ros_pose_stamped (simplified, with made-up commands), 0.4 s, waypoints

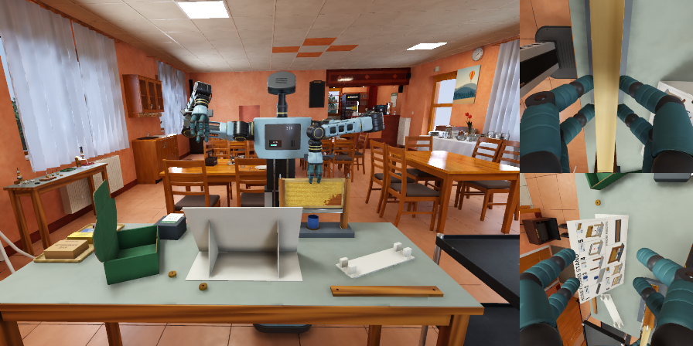R 422 -377 488, 44 0 -90, -90 1 -44, 63, tips 19 -40 131, 19 39 131, -19 39 131, -19 -39 131. L 359 132 272, -1 0 -100, 100 0 -1, 21, tips 18 18 131, 19 -19 131, -19 -19 131, -19 18 131. Base. Camera 1513 -88 590, -97 -3 -24, -3 100 -2
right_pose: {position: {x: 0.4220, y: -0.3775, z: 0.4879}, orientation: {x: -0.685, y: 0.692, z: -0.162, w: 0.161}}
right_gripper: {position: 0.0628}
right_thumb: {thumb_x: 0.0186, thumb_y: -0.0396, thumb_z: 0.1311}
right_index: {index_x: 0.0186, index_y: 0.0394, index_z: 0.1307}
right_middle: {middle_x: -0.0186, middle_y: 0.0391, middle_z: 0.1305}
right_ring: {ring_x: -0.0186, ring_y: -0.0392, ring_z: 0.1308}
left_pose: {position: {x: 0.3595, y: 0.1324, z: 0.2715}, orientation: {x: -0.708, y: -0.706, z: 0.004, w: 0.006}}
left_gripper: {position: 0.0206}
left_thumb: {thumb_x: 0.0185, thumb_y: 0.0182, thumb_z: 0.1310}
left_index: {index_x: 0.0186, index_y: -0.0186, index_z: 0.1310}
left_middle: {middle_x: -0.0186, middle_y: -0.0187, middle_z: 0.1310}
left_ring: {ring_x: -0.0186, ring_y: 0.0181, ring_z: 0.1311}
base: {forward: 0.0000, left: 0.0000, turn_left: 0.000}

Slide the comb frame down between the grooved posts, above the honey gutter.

right_pose: {position: {x: 0.4222, y: -0.3779, z: 0.4876}, orientation: {x: -0.685, y: 0.692, z: -0.162, w: 0.160}}
right_gripper: {position: 0.0626}
right_thumb: {thumb_x: 0.0186, thumb_y: -0.0394, thumb_z: 0.1311}
right_index: {index_x: 0.0186, index_y: 0.0401, index_z: 0.1306}
right_middle: {middle_x: -0.0186, middle_y: 0.0402, middle_z: 0.1305}
right_ring: {ring_x: -0.0186, ring_y: -0.0404, ring_z: 0.1307}
left_pose: {position: {x: 0.3598, y: 0.1324, z: 0.2702}, orientation: {x: -0.708, y: -0.706, z: 0.005, w: 0.007}}
left_gripper: {position: 0.0406}
left_thumb: {thumb_x: 0.0184, thumb_y: 0.0282, thumb_z: 0.1309}
left_index: {index_x: 0.0186, index_y: -0.0276, index_z: 0.1311}
left_middle: {middle_x: -0.0186, middle_y: -0.0282, middle_z: 0.1310}
left_ring: {ring_x: -0.0186, ring_y: 0.0281, ring_z: 0.1312}
base: {forward: 0.0001, left: 0.0002, turn_left: 0.000}
